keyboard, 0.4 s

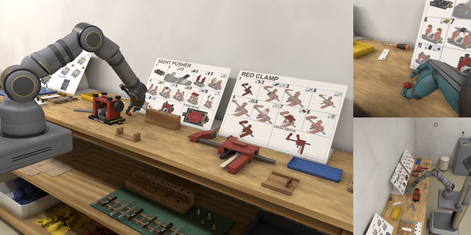R -191 399 1397, -53 77 36, 56 0 83, 22, tips 12 15 104, 13 63 105, 5 37 63. Base. Camera 422, 2 28 96, 100 -7 0

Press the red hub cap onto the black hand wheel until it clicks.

> a1 f8 w1
